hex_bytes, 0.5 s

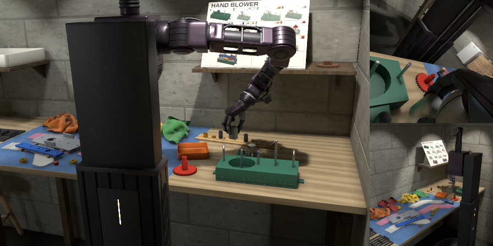R 166 449 1345, -11 99 -6, -91 -13 -40, 25, tips 12 21 104, 21 59 105, 5 59 105, -8 36 47, -18 35 43. Base. Camera 579, -1 29 96, 100 4 0

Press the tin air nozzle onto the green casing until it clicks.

8D77908C081488D378DDC800800800800800800800800800800800800800800800800800800
